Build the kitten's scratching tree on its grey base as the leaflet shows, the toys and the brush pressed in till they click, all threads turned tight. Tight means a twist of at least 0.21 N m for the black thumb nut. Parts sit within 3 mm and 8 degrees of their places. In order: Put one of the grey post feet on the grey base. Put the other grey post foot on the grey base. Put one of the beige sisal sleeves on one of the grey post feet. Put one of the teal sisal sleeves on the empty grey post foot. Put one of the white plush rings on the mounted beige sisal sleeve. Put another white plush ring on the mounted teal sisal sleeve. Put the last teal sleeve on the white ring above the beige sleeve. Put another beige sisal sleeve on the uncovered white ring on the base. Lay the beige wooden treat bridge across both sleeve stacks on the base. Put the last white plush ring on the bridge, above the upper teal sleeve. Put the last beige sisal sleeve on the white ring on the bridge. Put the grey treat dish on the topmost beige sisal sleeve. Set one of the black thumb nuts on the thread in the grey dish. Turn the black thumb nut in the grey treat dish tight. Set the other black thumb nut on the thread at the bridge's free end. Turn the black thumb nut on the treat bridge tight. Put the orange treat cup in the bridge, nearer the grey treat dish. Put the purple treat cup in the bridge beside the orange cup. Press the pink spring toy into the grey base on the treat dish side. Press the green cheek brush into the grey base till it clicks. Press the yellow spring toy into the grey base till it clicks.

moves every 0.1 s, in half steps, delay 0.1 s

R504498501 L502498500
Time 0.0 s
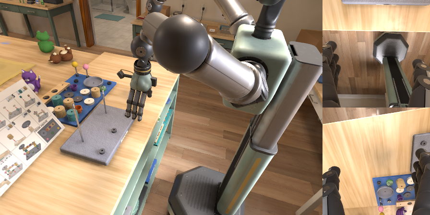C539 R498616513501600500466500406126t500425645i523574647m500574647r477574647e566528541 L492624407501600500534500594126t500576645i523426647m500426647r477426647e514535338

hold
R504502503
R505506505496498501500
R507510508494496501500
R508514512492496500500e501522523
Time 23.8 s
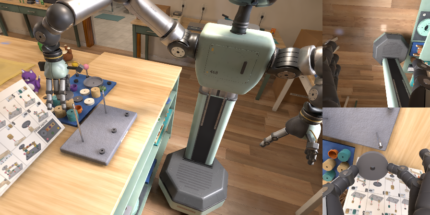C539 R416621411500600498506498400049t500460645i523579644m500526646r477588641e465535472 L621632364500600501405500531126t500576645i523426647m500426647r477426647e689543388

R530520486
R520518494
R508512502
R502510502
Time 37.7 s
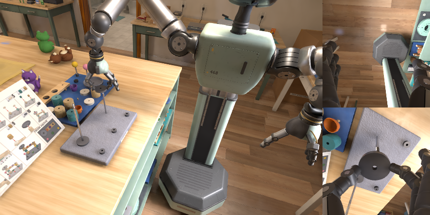C539 R438640458500600499597500524049t500463644i523578645m500530646r477578645e474534516 L621633364500600501405500531126t500576645i523426647m500426647r477426647e689543388

R505518524
R502514509
R502512500
R502510500
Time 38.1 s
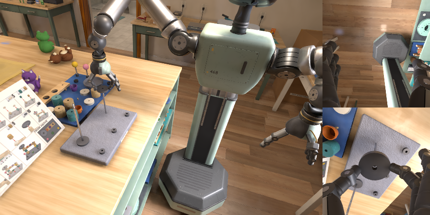C539 R438644462499600500597501524049t500463644i523578645m500530646r477578645e474536520 L621633364500600501405500531126t500576645i523426647m500426647r477426647e689543388

R504506503500500502500
hold
hold
hold
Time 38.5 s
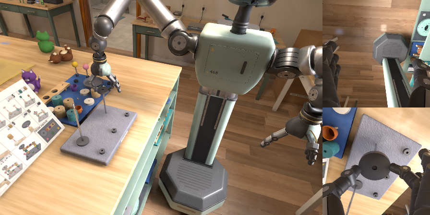C539 R438646463498600500597502524049t500463644i523578645m500530646r477578645e474537520 L621633364500600501405500531126t500576645i523426647m500426647r477426647e689543388

hold
hold
R502518502496500499500t500512498m500483496
R501538504488500498500t500513498m500481496
R501544506479500494500t500514498m500480495
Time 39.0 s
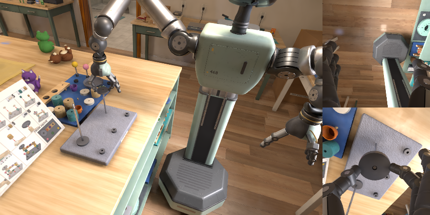C539 R438647462499600499597502523048t500463644i523578645m500530646r477578645e473538520 L621633364500600501405500531126t500576645i523426647m500426647r477426647e689543388

R501538506469500493500
R501536506463500492500
R503534507463500492500
R501536506463500490500
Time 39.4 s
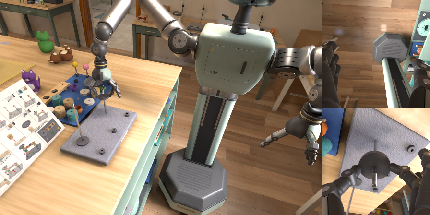C539 R438656463504598478597501523048t500464645i523578645m500529646r477578645e474545530 L621633364500600501405500531126t500576645i523426647m500426647r477426647e689543388

R501536506463500490500
R501534504467500493500
R497526504474500497500t500512498m500480495
R495514503486500499500t500511498m500481495
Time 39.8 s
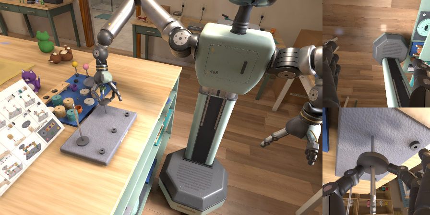C539 R439664463510588454597501523037t500470644i523578645m500525645r477578645e476553539 L621633364500600501405500531126t500576645i523426647m500426647r477426647e689543388

hold
R498500500500500500500m500480494
R498500500
R498504502
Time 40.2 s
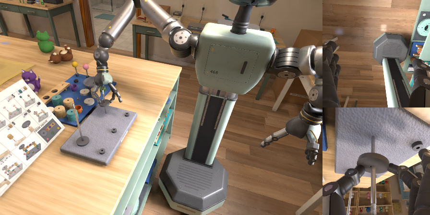C539 R439666464511585448597501523037t500471644i523578645m500526646r477578645e476555541 L621633364500600501405500531126t500576645i523426647m500426647r477426647e689543388

R502526502
R504550503500500500500
R504564503
R502564502
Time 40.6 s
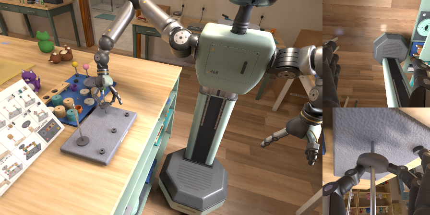C539 R439671464511585448597501523037t500470645i523578645m500525646r477578645e474558540 L621633364500600501405500531126t500576645i523426647m500426647r477426647e689543388

R502548502
R502530500
R502514500
hold
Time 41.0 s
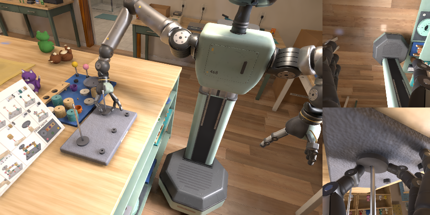C539 R439681464512584448597501523037t500470645i523579645m500525646r477578645e469563538 L621632364500600501405500531126t500576645i523426647m500426647r477426647e689543388

hold
hold
Rt500508498m500486496
Rt500503499m500495499
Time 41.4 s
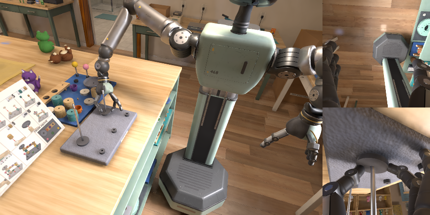C539 R439681464513585448597500523037t500470645i523579645m500525646r477578645e469563537 L621633364500600501405500531126t500576645i523426647m500426647r477426647e689543388

Rt500499500i500501500m500500501
Ri500499500m500501500
Rt500498500i500499500
Rt500497500i500499500m500500499
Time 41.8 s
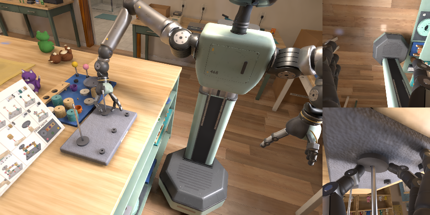C539 R439681464513585449597499523039t500470644i523579645m500527647r477578645e469563537 L621633364500600501405500531126t500576645i523426647m500426647r477426647e689543388

R505508503t500495500m500502499
Rt500490501i500504498m500507500r500508496
Rt500486500i500514492m500512500r500514492
Rt500486500i500518490m500509501r500519488
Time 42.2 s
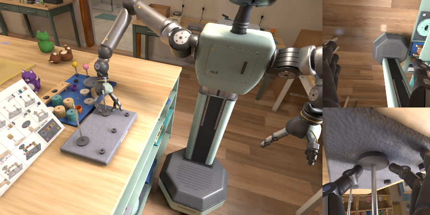C539 R439682464513585449597499523049t500465645i523580644m500531646r477582644e468563537 L621633364500600501405500531126t500576645i523426647m500426647r477426647e689543388

Rt500488500i500522485
Rt500496500i500516488r500511492
Rt500503500m500501500r500507495
Rt500505500i500502498
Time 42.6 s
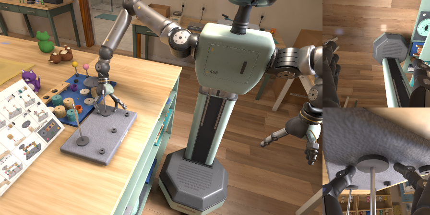C539 R439683464512585448597500523067t500454645i523603629m500538647r477599632e469564537 L621632364500600501405500531126t500576645i523426647m500426647r477426647e689543388

Rt500505500i500499501r500502498
hold
Rr500502498
hold
R502494502r500504496
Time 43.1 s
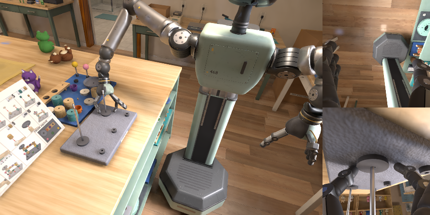C539 R439683464512585448597501523063t500459645i523603629m500539646r477600632e469564537 L621633364500600501405500531126t500576645i523426647m500426647r477426647e689543388

R501484506
R499472512502504500500
R492464529506512501500r500502498
R485462544512520502500
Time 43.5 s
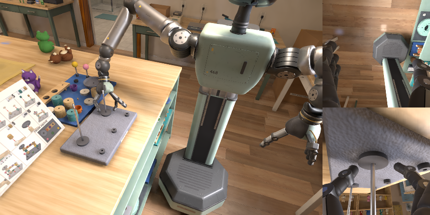C539 R439680465511585448598501522062t500459645i523603629m500539646r477600631e471562538 L621633364500600501405500531126t500576645i523426647m500426647r477426647e689543388

R481466549516526501500
R480472549516528499500
R478478545516530499500
R479480543518530500500e516482503
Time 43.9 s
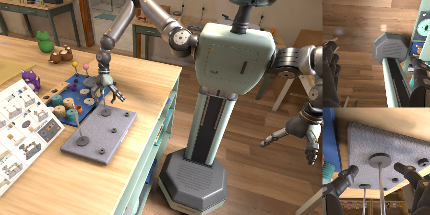C539 R434673475502590456600500504062t500459645i523603629m500539646r477600632e477554541 L621633364500600501405500531126t500576645i523426647m500426647r477426647e689543388

R479482541518530500500
R478482538517530497500
R478486538517530495500
R476486538517530495500
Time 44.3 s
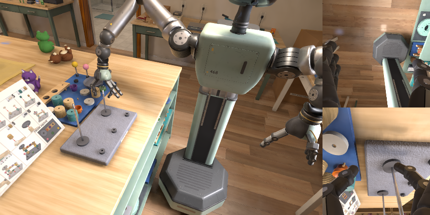C539 R429669484494595469598500482062t500459645i523603629m500539646r477600632e480550541 L621633364500600501405500531126t500576645i523426647m500426647r477426647e689543388

R476486536517530495500
R476488538518530494500
R475488540516530493500
R471490541514530493500
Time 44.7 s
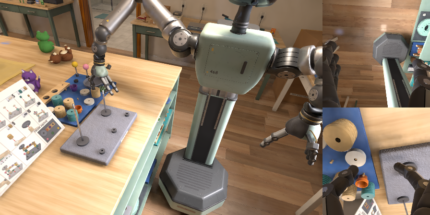C539 R423667492493598483592500460062t500459645i523603629m500539646r477600632e478548538 L621633364500600501405500531126t500576645i523426647m500426647r477426647e689543388

R468494544514528491500
R466500546515528489500
R471512541512524490500
R477522534509520494500
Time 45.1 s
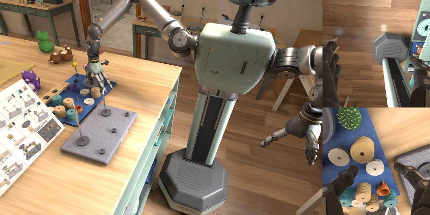C539 R416666502497600495581499441062t500459645i523603629m500539646r477600632e474548533 L621633364500600501405500531126t500576645i523426647m500426647r477426647e689543388

R490516520507510497500
R498504508
hold
hold
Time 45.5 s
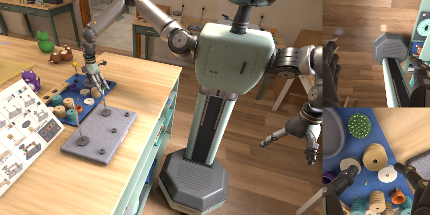C539 R413669506500600500575500434062t500459645i523603629m500539646r477600632e469551530 L621632364500600501405500531126t500576645i523426647m500426647r477426647e689543388

hold
hold
hold
R502498500
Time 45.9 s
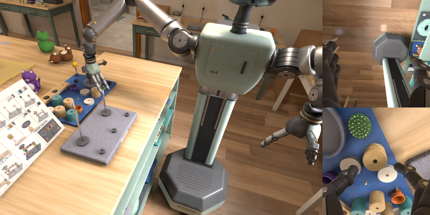C539 R413669506500600500575500434062t500459645i523603629m500539646r477600632e469551530 L621633364500600501405500531126t500576645i523426647m500426647r477426647e689543388

hold
hold
R500522502
R500544502
R500546502
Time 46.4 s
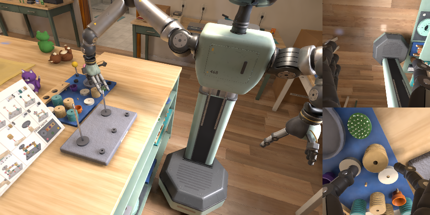C539 R413672506500600500575500434062t500459645i523603629m500539646r477600632e469552530 L621633364500600501405500531126t500576645i523426647m500426647r477426647e689543388

R500532502
R504518501
hold
hold
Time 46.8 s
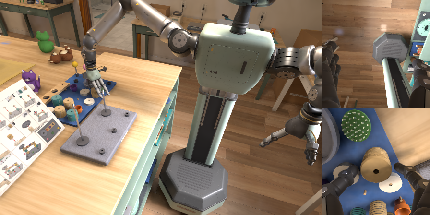C539 R412679506500600500575500434062t500459645i523603629m500539646r477600632e466557529 L621633364500600501405500531126t500576645i523426647m500426647r477426647e689543388

hold
Rt500502500m500498500
Rt500505500m500495500
hold
Rt500505500m500495500
